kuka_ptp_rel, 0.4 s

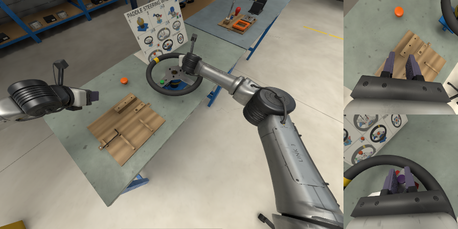R joints 83 15 -91 61 -147 49 68, 802 -83 127, 86 2 -52, 3 -100 0, 20. L joints 98 74 -95 126 -114 61 46, 507 329 183, 63 -14 -77, -20 -98 1, 29. Torso joints 294. Base. Head 0 63. Camera 223 0 565, 45 0 -89, 0 -100 0

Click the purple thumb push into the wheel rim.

R: PTP_REL {A1 -0.95, A2 -0.18, A3 -0.11, A4 -0.28, A5 -1.11, A6 -0.46, A7 0.79}
R: GRIP(0.4)
L: PTP_REL {A1 0.03, A2 0.13, A3 0.01, A4 0.09, A5 0.06, A6 0.05, A7 -0.07}
